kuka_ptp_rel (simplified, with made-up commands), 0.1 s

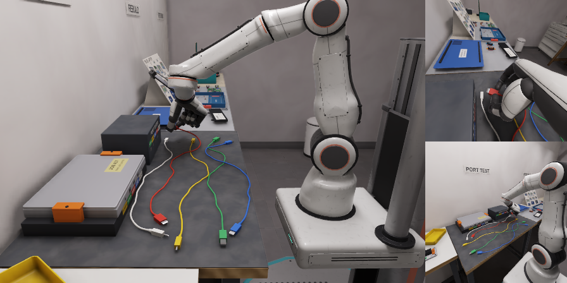R joints 17 4 116 -71 67 122, 530 -312 58, 38 -22 -90, -49 -87 1, 4, tips 25 48 154, 26 83 157, 9 64 89, -14 61 79, -31 59 72. Torso joints 314. Base. Camera 411 783 417, -2 -94 -35, -100 2 0

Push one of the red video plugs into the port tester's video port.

PTP_REL {A1 0.11, A2 -2.04, A3 2.75, A4 0.34, A5 -5.57, A6 -1.57}
GRIP(0.0)
